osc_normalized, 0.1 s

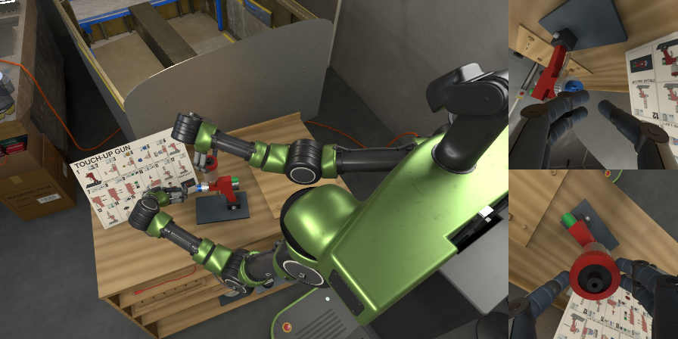R 603 225 1201, 0 0 -100, -53 85 0, 52, tips 0 -34 145, 12 34 147, -12 36 147. L 633 345 1075, 27 -80 -54, 86 45 -25, 11, tips 0 15 146, 12 -13 146, -12 -13 147. Base. Camera -84 457 2066, 52 -32 -79, -53 -85 -1

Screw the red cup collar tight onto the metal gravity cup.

[-0.003, 0.001, -0.001, 0.000, 0.000, 0.000, 0.41, 0.000, -0.015, 0.005, 0.000, 0.009, 0.002, 0.000, 0.012, 0.003, 0.000, 0.000, 0.000, 0.000, 0.000, 0.000, 0.82, 0.000, 0.000, 0.000, 0.000, 0.000, 0.000, 0.000, 0.000, 0.000, 0.000, 0.000, 0.000]
